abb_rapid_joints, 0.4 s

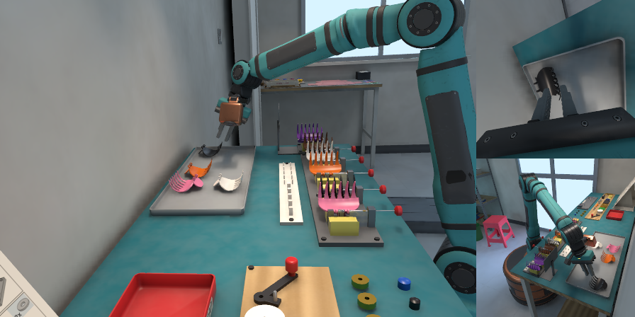R joints 58 9 99 17 52 -128, 498 -615 70, 37 -18 -91, -80 44 -42, 19. Camera 826 580 365, -29 -91 -29, -95 32 -5
MoveAbsJ [58.4,8.8,98.9,16.5,52.1,-127.6], vmax, fine, tool0;
g_MoveTo 19.4;

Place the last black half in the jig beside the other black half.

MoveAbsJ [58.4,9.0,99.2,16.6,52.0,-128.0], vmax, fine, tool0;
